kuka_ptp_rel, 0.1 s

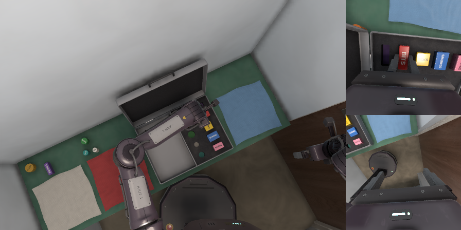R joints -6 132 18 121 -73 40 121, 388 -329 1134, 0 0 -100, 26 -97 0, 110. L joints 89 22 -110 80 -55 3 87, 557 39 864, 12 -23 -97, -89 -46 0, 25. Torso joints 749. Base. Camera 335 175 2110, 18 0 -98, 2 -100 0

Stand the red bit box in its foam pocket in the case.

L: PTP_REL {A1 -0.07, A2 -0.14, A3 -0.02, A4 -0.30, A5 0.03, A6 0.08, A7 -0.12}
L: GRIP(22.8)
